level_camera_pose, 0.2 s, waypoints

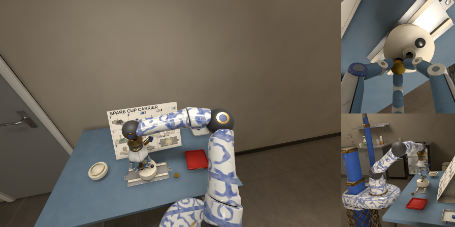R -150 582 332, -1 100 0, 43 0 -90, 20, tips 0 -17 146, 15 10 146, -16 9 146. Base. Camera 678, 0 60 80, 100 0 0
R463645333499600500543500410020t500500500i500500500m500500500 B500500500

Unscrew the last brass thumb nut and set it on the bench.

R463645333500600500580500441005t500512493i485486490m518491490
